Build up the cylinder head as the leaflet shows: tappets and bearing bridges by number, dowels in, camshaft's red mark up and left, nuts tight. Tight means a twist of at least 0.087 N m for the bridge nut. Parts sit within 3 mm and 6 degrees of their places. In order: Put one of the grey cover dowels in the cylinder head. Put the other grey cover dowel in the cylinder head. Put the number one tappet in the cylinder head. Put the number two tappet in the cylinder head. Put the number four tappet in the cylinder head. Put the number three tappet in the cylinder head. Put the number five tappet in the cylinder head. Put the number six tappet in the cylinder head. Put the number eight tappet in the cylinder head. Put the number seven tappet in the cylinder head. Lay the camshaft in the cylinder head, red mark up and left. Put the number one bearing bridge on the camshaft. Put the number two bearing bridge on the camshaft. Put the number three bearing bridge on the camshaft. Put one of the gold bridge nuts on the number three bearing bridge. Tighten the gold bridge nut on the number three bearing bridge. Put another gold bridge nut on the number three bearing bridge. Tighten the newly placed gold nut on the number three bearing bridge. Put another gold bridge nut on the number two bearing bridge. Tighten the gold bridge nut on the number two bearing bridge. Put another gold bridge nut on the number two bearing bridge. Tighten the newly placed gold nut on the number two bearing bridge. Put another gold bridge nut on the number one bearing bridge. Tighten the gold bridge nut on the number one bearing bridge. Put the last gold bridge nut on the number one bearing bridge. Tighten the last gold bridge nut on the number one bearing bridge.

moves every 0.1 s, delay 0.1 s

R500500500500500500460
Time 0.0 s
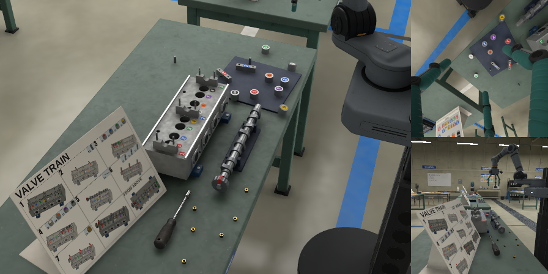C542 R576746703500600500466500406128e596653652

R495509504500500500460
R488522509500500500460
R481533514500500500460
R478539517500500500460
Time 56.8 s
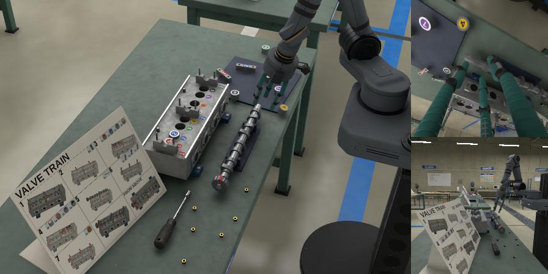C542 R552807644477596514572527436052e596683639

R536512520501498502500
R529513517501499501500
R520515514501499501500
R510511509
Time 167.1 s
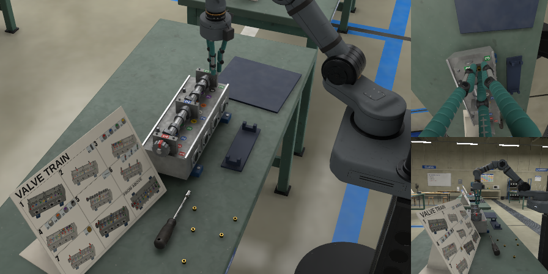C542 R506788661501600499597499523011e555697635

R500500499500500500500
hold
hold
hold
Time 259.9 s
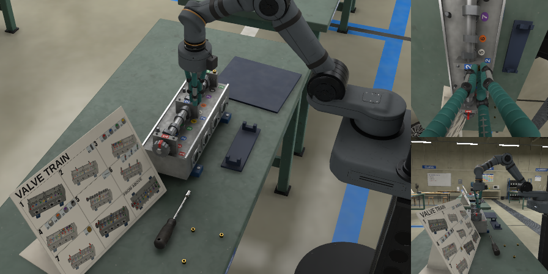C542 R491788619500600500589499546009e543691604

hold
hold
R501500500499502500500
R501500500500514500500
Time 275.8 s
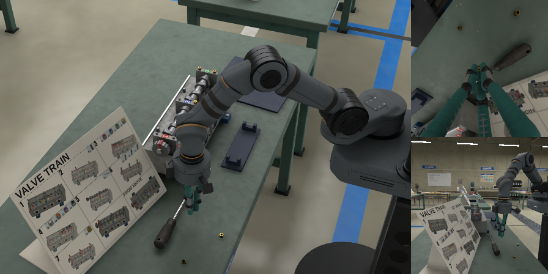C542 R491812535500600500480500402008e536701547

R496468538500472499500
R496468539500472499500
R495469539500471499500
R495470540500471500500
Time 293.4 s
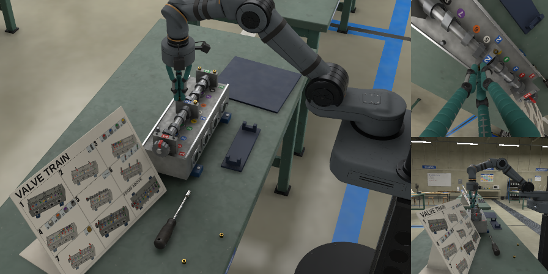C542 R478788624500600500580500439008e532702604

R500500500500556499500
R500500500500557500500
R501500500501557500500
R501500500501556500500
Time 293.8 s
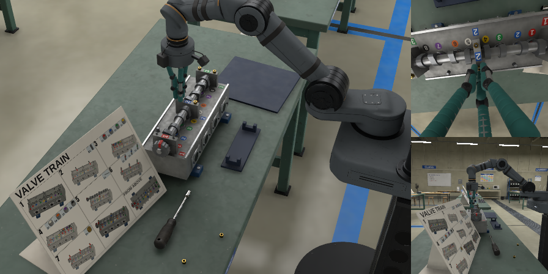C542 R478788624501600499516499401008e532703602

R501500500500556500500
R501500500500557500500
R501500500500557500500e499507493
R501500500500557500500
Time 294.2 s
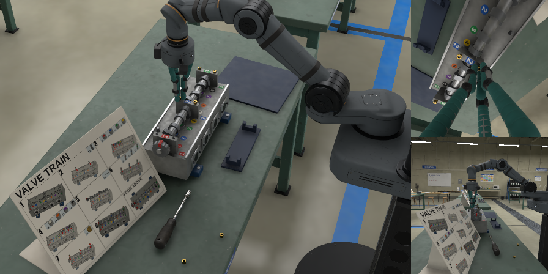C542 R478788624501600499427500432008e531705600

R501500500501556500500
R501500500501556500500
R501500500500557500500
R501500500500557500500
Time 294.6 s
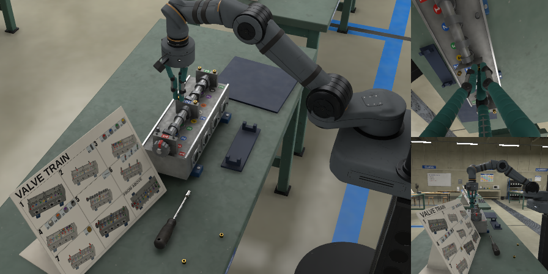C542 R478788624500600500401500512008e531708598

R501500500500556499500
R501500500500556499500
R501500500500556500500e499510496
R501500500501557500500
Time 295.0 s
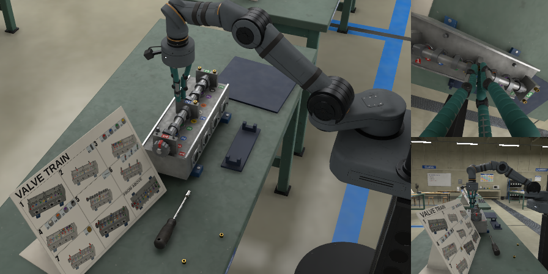C542 R478788624500600499444501583008e530711597

R501499500501550499500
R501499500500537500500
R501499500500522500500
R501499500500509500500
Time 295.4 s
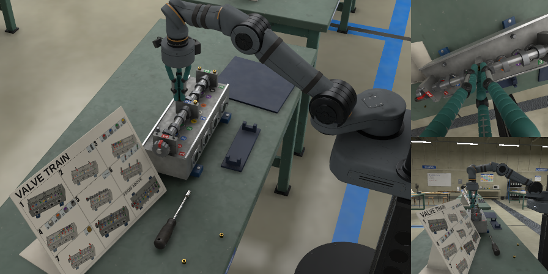C542 R478788624500600500504500600008e530713596

hold
hold
R501499500500499499510
R501499500500499499508
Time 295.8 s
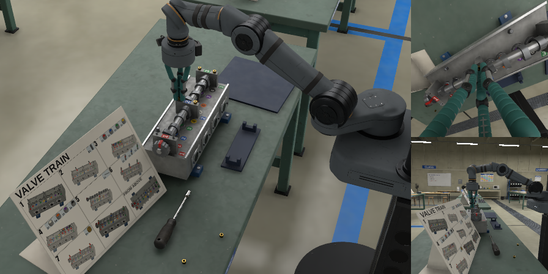C542 R478788624500600500512500599008e530714596

hold
hold
R499501500500498500500
R499501500500486500500
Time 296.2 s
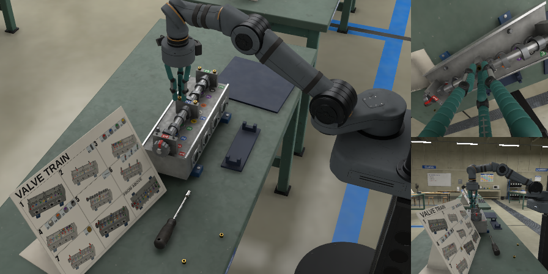C542 R479788624501600500510500599016e530714596

R500500500500471500500
R500499500500457500500
R500500500500448500500
R500500500499444500500
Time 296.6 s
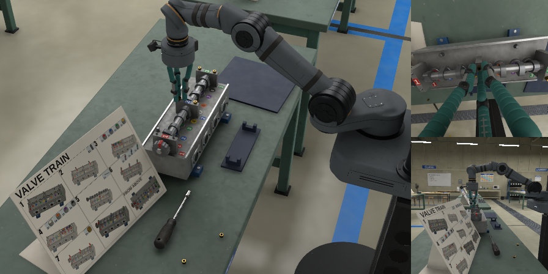C542 R479788624501600500452500588016e530711597

R500500500499443500500
R500500500500444501500e501495501
R500500500500444501500
R500499499500444500500
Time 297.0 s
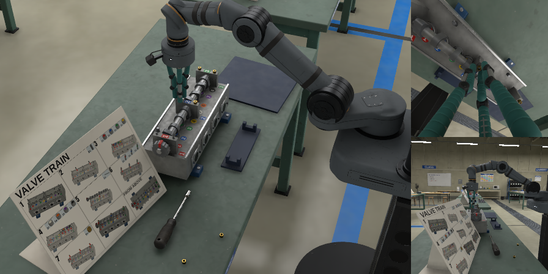C542 R479788624500600500402500519016e531708598

R500500500499443500500
R500500501499443500500
R500500501500444500500
R500500499500444500500
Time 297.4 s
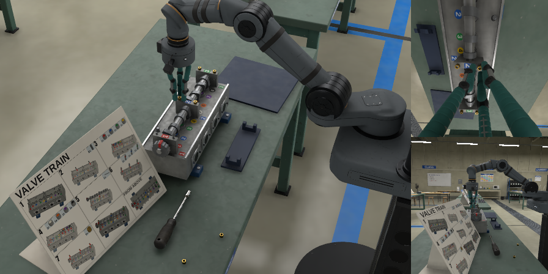C542 R479788624500600500422500438016e531705600

R500500499500444500500
R500500500500444500500
R500500501499443499500
R500500501499443500500
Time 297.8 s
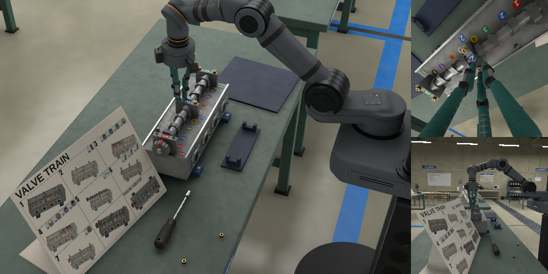C542 R478788624501600500497500400016e532703602

R500501500500444500500
R501500499500444500500
R500499499500444500500
R500500501500444500500
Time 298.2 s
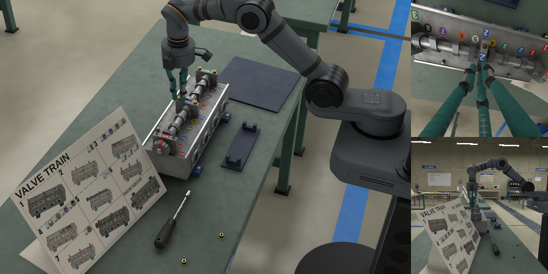C542 R479788624500600500575500433016e533701604

R500500501499443500500e500501503
R500500500499443500500
R499500499500446500500
R500500500500457500500
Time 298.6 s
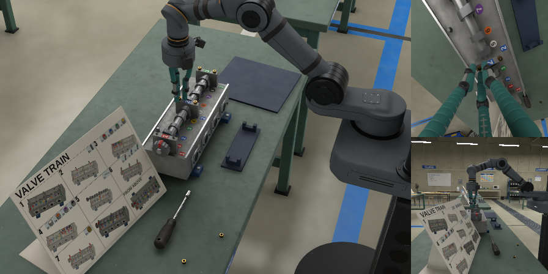C542 R479788624500600500600500503016e533702605

R500500500500471500483
R500500500500485500500
hold
hold
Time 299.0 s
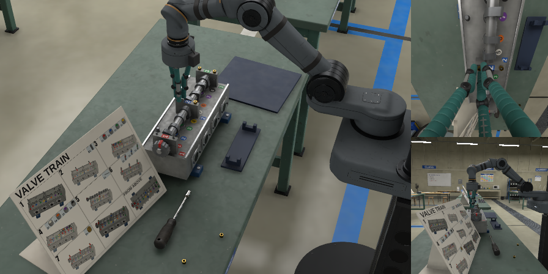C542 R478788624501600500592500540009e533702606

hold
hold
hold
hold
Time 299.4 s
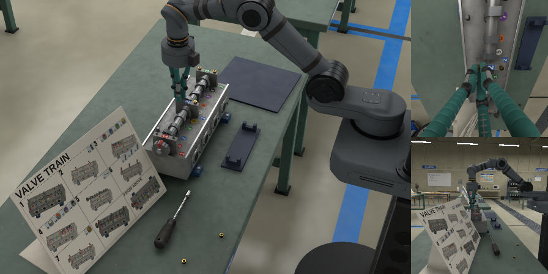C542 R478788624501600500592500540008e533702606

R501500500500502500500
R501500500500514500500
R501500500500529500500
R501500500500543500500
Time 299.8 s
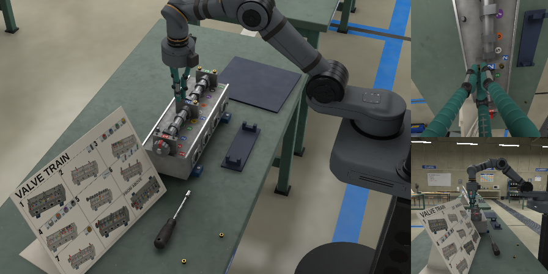C542 R478788624500600500598500518008e533701606

R501500500500552500500
R501500500500555499500
R501500500500556499500
R501500500500557500500
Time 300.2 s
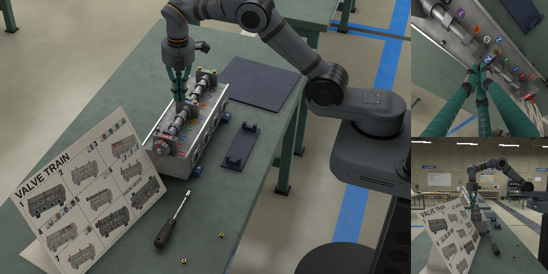C542 R478788624501600500586499449008e533702605

R501500500500557500500
R501499500500557500500
R501499500500557500500
R501499500500556500500e497506493
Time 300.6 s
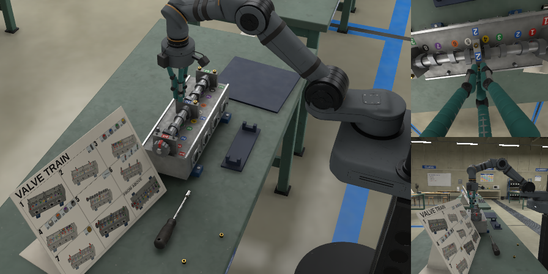C542 R478788624500600500516500401008e532702603

R501499500500556500500
R501500500500557500500
R501500500500557500500
R501500501500556499500
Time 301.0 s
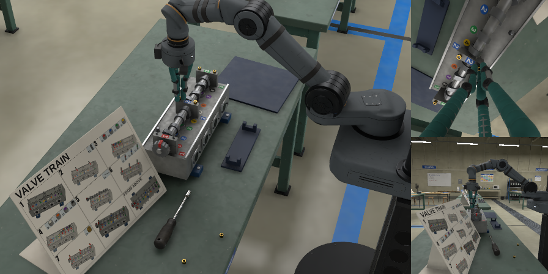C542 R478788624500600500435500424008e531705600

R501500500500556499500
R501500500501557500500
R501500500501557500500
R501500500500556500500
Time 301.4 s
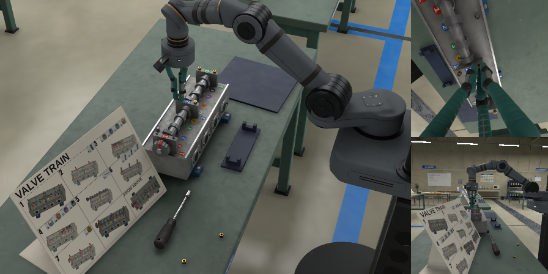C542 R478788624500600500401500512008e531707598

R501499501500556500500
R501499501500556499500e498510497
R501499500501556499500
R501499500501557500500
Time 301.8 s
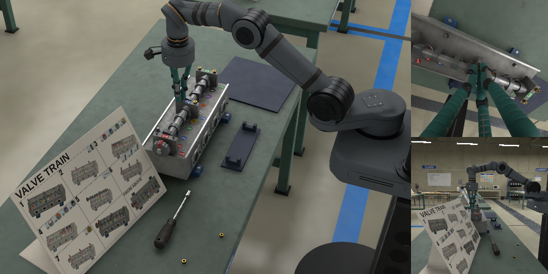C542 R478788624501600499444501583008e530711597

R501499500501555500500
R501499501500543500500
R501499501500530500500
R501499500500515500500
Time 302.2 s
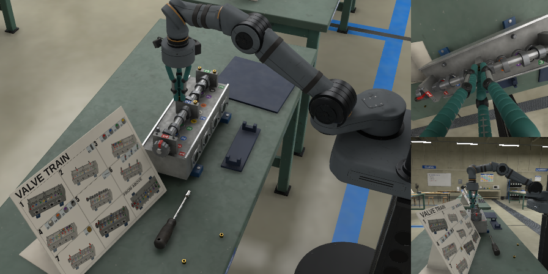C542 R478788624500600500503500600008e530713596

hold
hold
R501499501500500499510
R501499501500500499508
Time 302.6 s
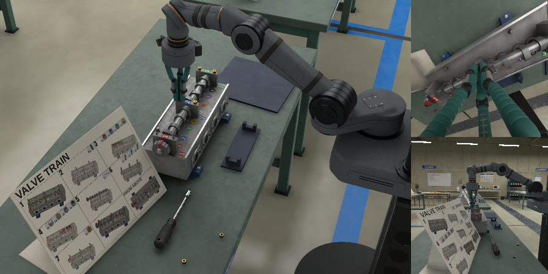C542 R478788624500600499512500599009e530714596

hold
R500500499
R499501499500497500500
R499500499500485500500
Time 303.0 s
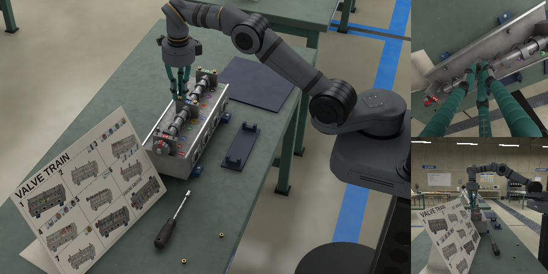C542 R479788624501600500512500599016e530714596

R500500500500471500500
R501500500500457500500
R500500500500448501500e502495500
R499500500500445500500
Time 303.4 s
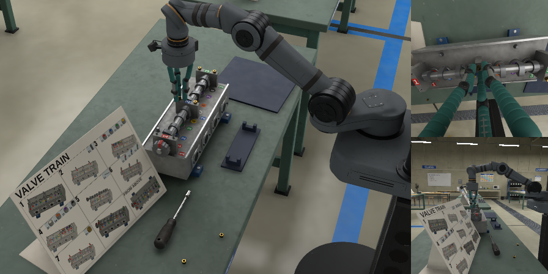C542 R479788624501600500461500592016e530712597

R500500499500444500500
R500500500499443500500
R500499501499443500500
R500499501500444500500
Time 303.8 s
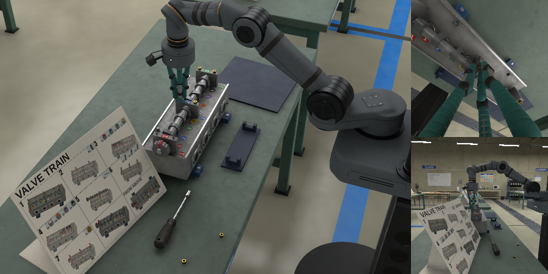C542 R479788624501600500404501529016e531709598

R500500500500444500500
R500500499499444500500
R500500500499444500500
R500500501500444500500
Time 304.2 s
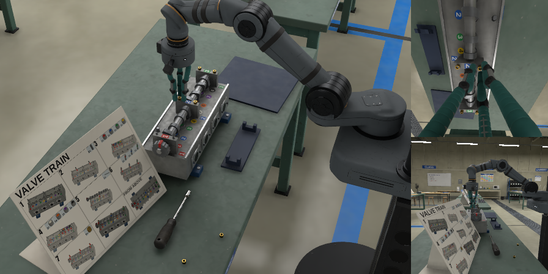C542 R479788624501600500422501438016e531705600

R500500500500443500500
R500500499499444500500
R500500500499444500500e501499503
R500500501500443500500
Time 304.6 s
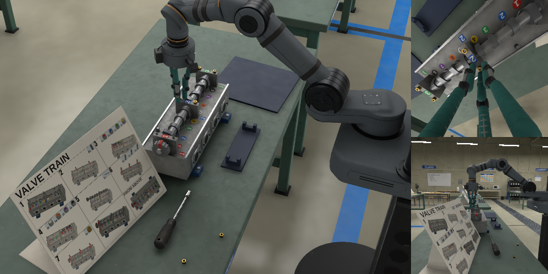C542 R479788624500600500497500400016e532703602

R500500499500444500500
R500500500500444500500
R500500501500443500500
R501500500499444499500
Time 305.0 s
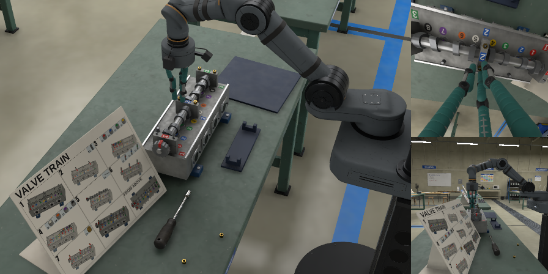C542 R479788624500600500575500434016e532702604

R500500500499444499500
R500500500500443500500
R500500500500446501500
R500500500500457500500
